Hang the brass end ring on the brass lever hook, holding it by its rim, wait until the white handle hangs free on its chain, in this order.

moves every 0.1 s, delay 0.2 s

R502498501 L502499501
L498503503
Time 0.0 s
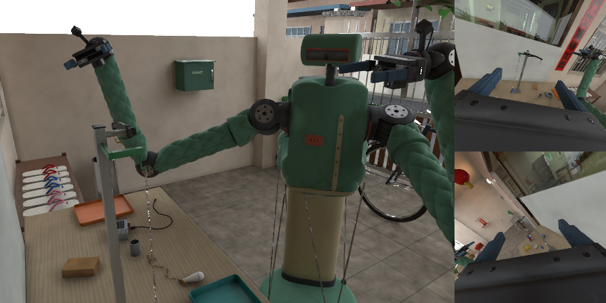C519 R394515499516509402409540489110e417628578 L569519430403510478477494597110e666629428

L492510504500500499494
L484520507500501497500
L477529509500501496495
L472536511500502495500
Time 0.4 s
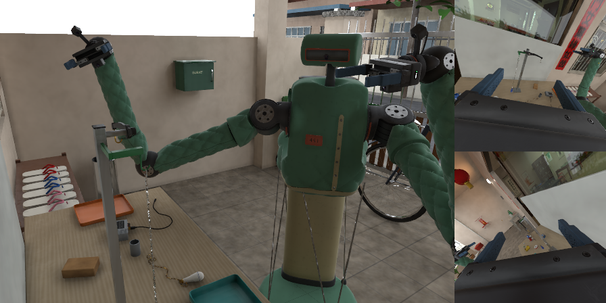C519 R394515499516509402409540489110e417628578 L566522431403512478477494597104e665631428

L469540512500502494495e486524511
L468542512501502494500
L467543513501501494496
L468542512500501494500
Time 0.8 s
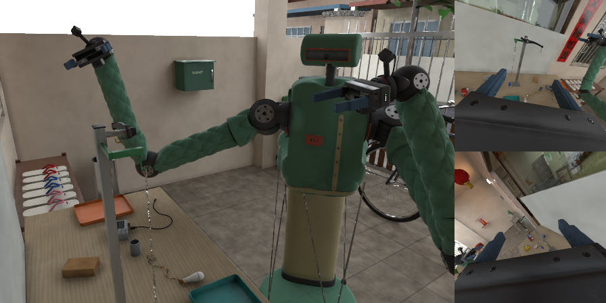C519 R394515499516509402409540489110e417628578 L553539435404519481479496598094e662638432

L468542513500502494495
L469541512500502495500
L468542513500502495495e484521514
L467542513501502494500
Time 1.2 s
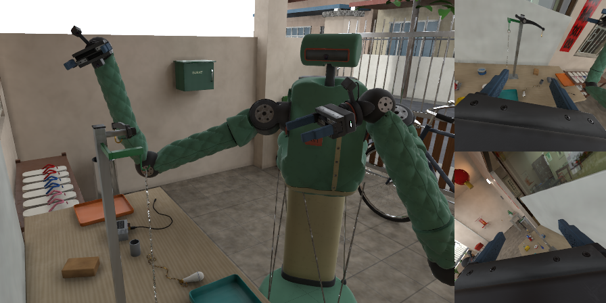C519 R394515499516509402409540489110e417628578 L539557440405528483481497598085e657647436

L467542513501502494495
L468541512500501494500
L469541511500501494496
L468542512500502494500
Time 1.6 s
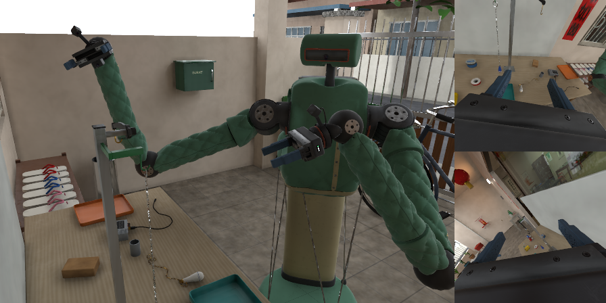C519 R393515499516509402409540489110e417628578 L522578446408537485484498599075e650656443

L469541512501502495495
L468541512501502495500e481515514
L468541512500502494495e480513514
L467541513500502494500e481511512
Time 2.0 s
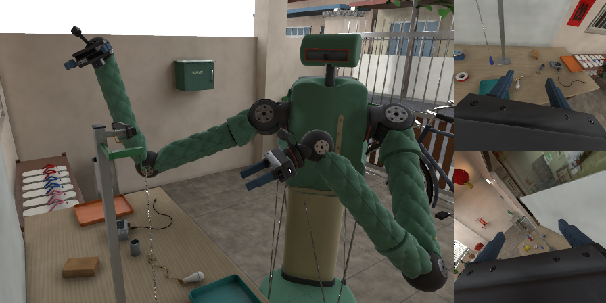C519 R394515499515509402409540489110e417628578 L510595450411543488486498599066e646660446

L469540512500501495495
L468542512500501494500
L468542512500501494496
L468541512501502494500
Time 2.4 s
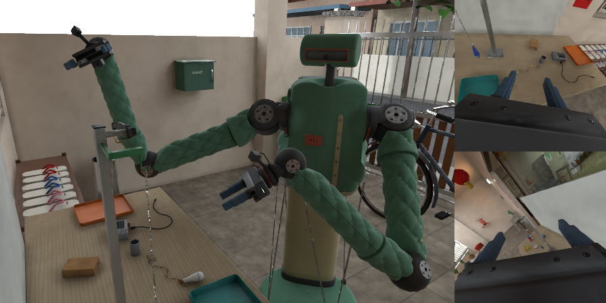C519 R394515499515509402409540489110e417628578 L493616456415552490488500599056e637666453

L468541512501502495496
L470538512500501495500
L471538512500501495497
L476531510500502496500
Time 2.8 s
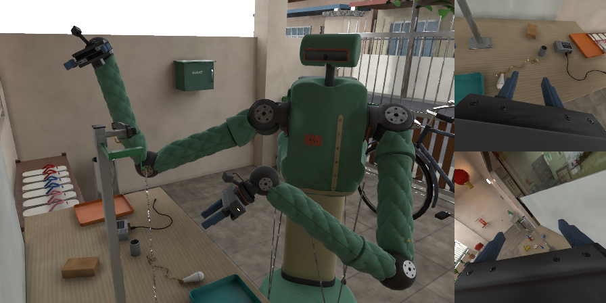C519 R394515499515509402409540489110e417628578 L480632461419558493491499600048e631668456

L481525508500501496500
L486517506e485502508
L491511504500501498500e488502507
L496507503e492501504
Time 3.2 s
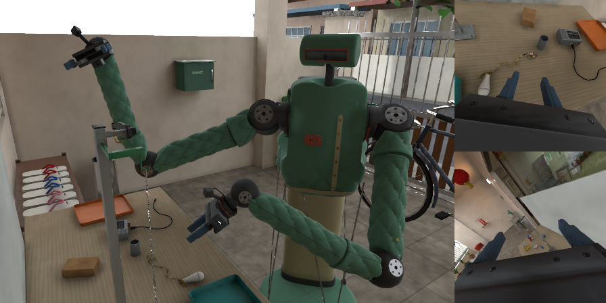C519 R394515499516509402409540489110e417628578 L470645464423563494492500600045e624670460

L499501501500500500500e495499501
hold
hold
hold
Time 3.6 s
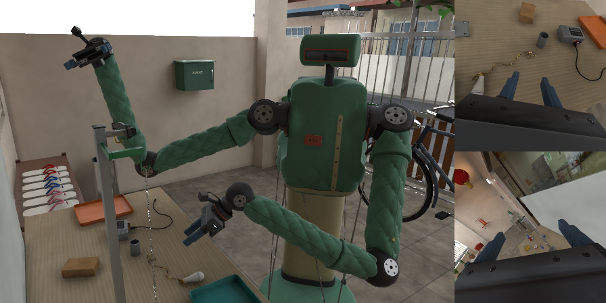C519 R394515499516509402409540489110e417628578 L468648465424564494493500600045e622670462

hold
L501498501
L502497502
hold
L502497501
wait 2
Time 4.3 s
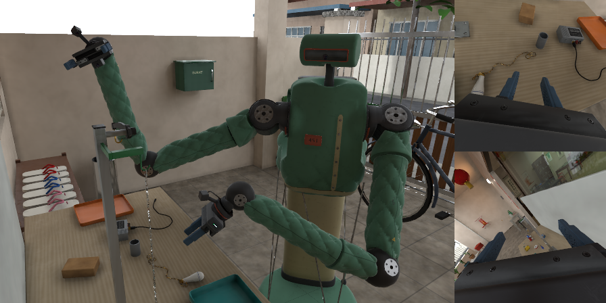C519 R394515499516509402409540489110e417628578 L468648465424564494493500600045e622670462

L493502499500500500497
L483506497500501500500
L473509495
L468510493500502500500
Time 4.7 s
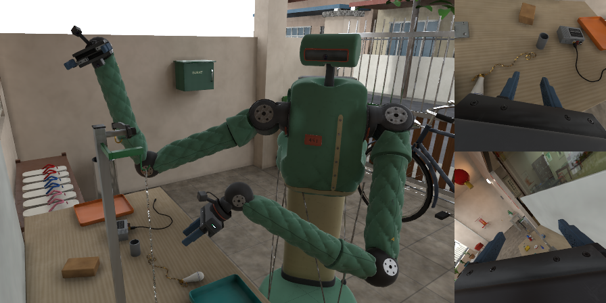C519 R394515499515509402409540489110e417628578 L464649465424564495493500600042e619670462

L468511493
L473509494
L481506496
L488503498499501500500
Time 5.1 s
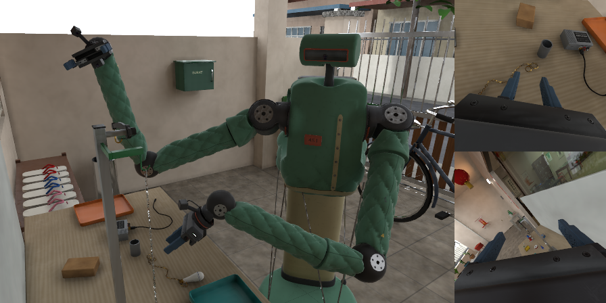C519 R393515499516509402409540489110e417628578 L452654462424565497495500600042e612667463

hold
L499498500
hold
hold
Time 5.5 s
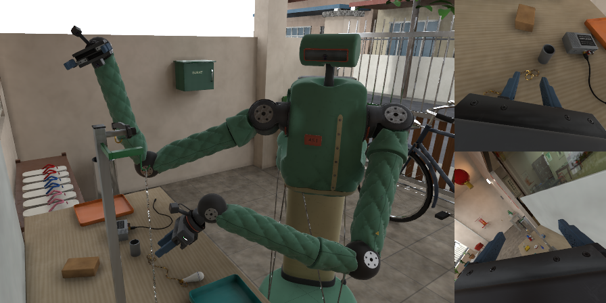C519 R394515499515509402409540489110e417628578 L447656461424565497496500600042e607665464

L493504501501499501486
L485509501501499501480
L485511502500499500500
L490509501e490494501
L496508501500499501500e497492494
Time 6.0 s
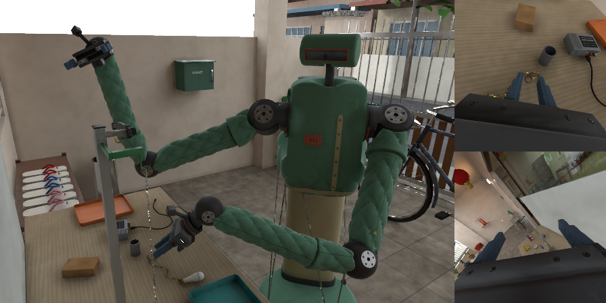C519 R394515499515509402409540489110e417628578 L444658461423564497495499600022e605665465

L500507500e500492492
hold
L501500501
hold
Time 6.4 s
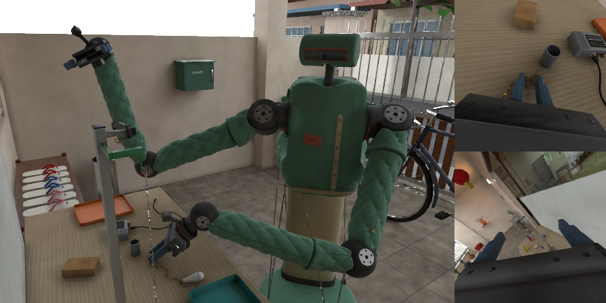C519 R394515499516509402409540489110e417628578 L441663461423564496494499600022e604663464

hold
hold
L500501501500500499497
L500501501500500499497
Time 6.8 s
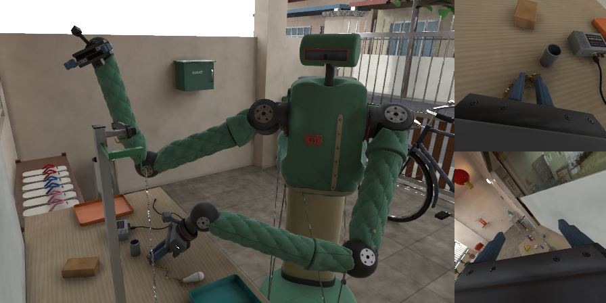C519 R394515499516509402409540489110e417628578 L441663461423564496494499600022e605663463

L500501501500500500497
hold
L501501501500500500497
hold
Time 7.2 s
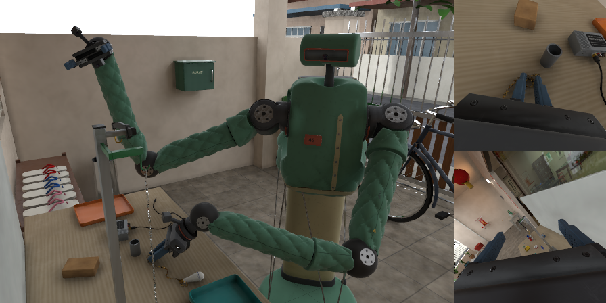C519 R394515499516509402409540489110e417628578 L441663461423564495494500600018e605663463

L501501501500501499497
L501501501500501499497
L501501501500500500497
L501501501500500500497
hold
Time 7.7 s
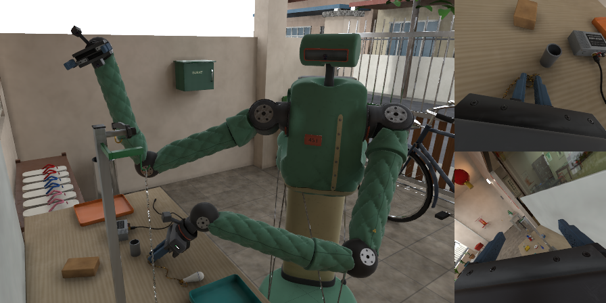C519 R394515499516509402409540489110e417628578 L441663461423564496494500600017e605662463

L501499501500500499493
L501492501
L501481501
L502467500
L505458499500500501500
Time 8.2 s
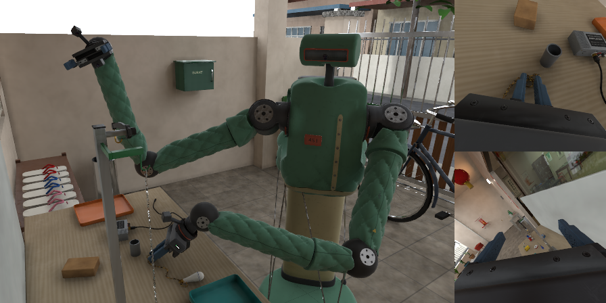C519 R393515499516509402409540489110e417628578 L441662461423564496494500600017e604662463

L509454497500499502500
L513451494500498504500
L518450490500498505500
L522451488499497505500
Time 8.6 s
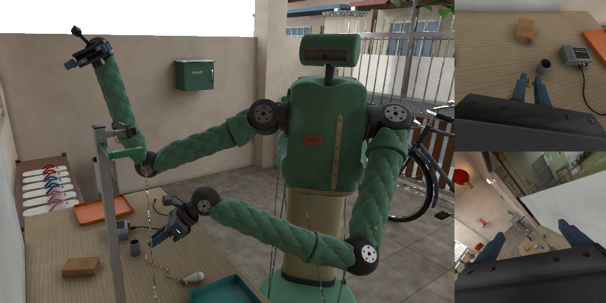C519 R394515499516509402409540489110e417628578 L443644460422562495493500600017e604655457

L525450487499497506500
L525451487499497507500e509495492
L525452486499497507500
L525451487499497506500
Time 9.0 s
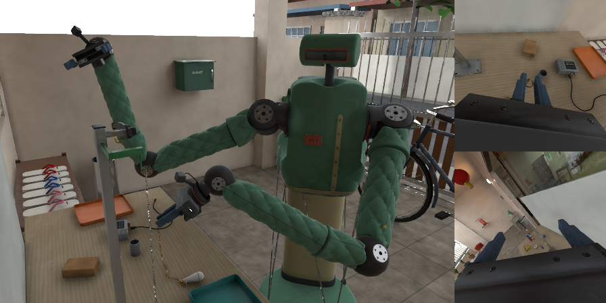C519 R394515499516509402409540489110e417628578 L451625455418557491489500599017e608652453

L524451487499497506500
L525451486499496507500
L526451486499496507500
L525451487499497506500
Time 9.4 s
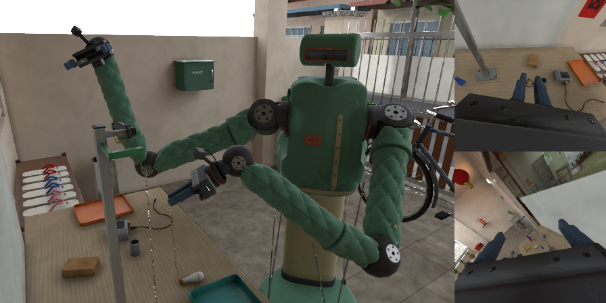C519 R394515499516509402409540489110e417628578 L461605449414549487485500599017e613649448

L523454488498498506500
L522457489499497506500
L519465491499497505500e500493496
L515471493499498504500
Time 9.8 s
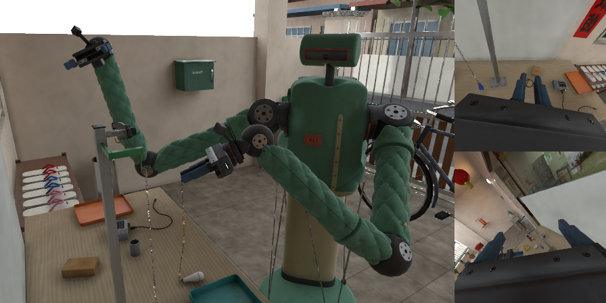C519 R394515499516509402409540489110e417628578 L472585442410540482480500598017e617644443

L511478495
L507486497500499502500
L504492499
hold
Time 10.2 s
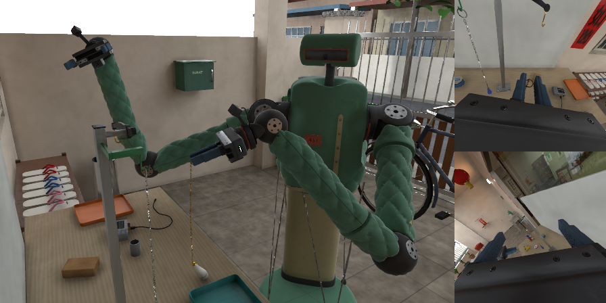C519 R394515499516509402409540489110e417628578 L478573439409535479477500597017e618640440

L502498501
hold
hold
hold
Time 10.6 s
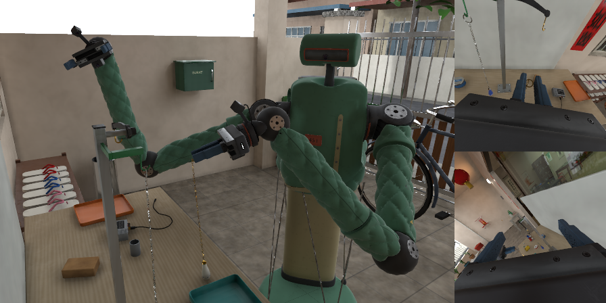C519 R394515499516509402409540489110e417628578 L479571438408534478477499597017e618640440

hold
hold
hold
hold
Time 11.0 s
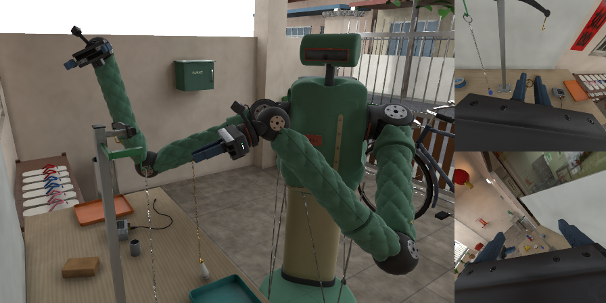C519 R394515499516509402409540489110e417628578 L479571438408534478477499597017e618640440

hold
hold
hold
hold
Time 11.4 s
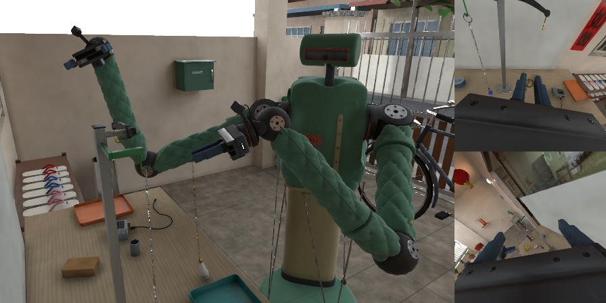C519 R394515499516509402409540489110e417628578 L479571438408534478477499597017e618640440

hold
hold
hold
hold
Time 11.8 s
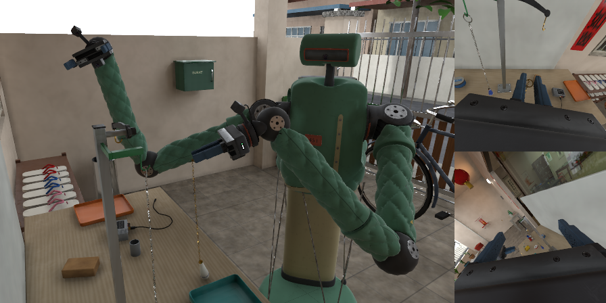C519 R394515499516509402409540489110e417628578 L479571438408534478477499597017e618640440

hold
hold
L501495501500497501500
L501491501501493502500
L502487501502489503500
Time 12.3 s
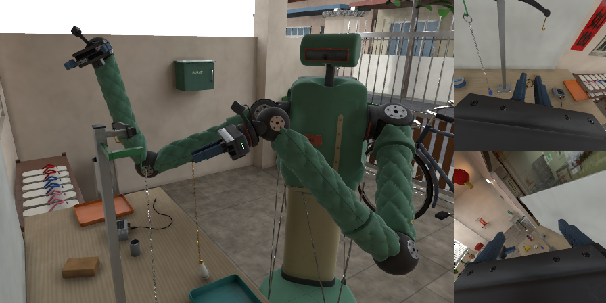C519 R394515499516509402409540489110e417628578 L479571438408534478477499597017e618640440

L502485501502486504500
L502484500502484505500
L502484500502483505500e484490501
L502484500502483504500e492477491
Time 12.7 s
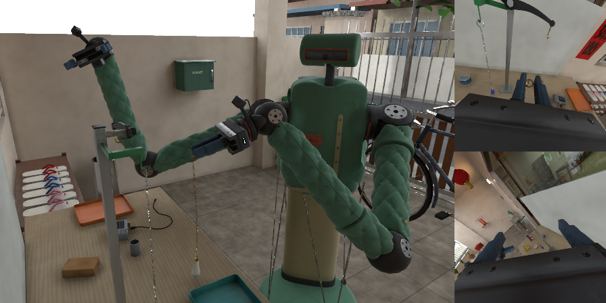C519 R394515499516509402409540489110e417628578 L479567438411531466463496593017e614640442

L502484500502484504500e501461480
L499486501502486504500e512441469
L497488501502487503500e516428466
L493489500503488503500e509422473
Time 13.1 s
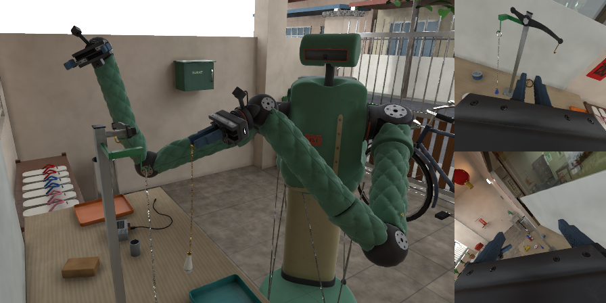C519 R394515499516509402409540489110e417628578 L479561438420527446442490581017e611631439

L485491500503487504500e497421483
L480494500502487503500e487432493
L477496500502489503500e478449502
R501498501 L477498500502492502500e476469507
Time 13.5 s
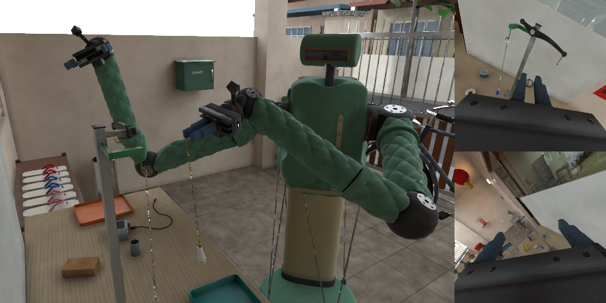C519 R394515499515509402409540489110e417628578 L475557437431525432428483568017e615599427

L477498501501494502500e475476509
L477498501501495502500e476475509
L474499501501497501500e478467510
L473497501e479461511
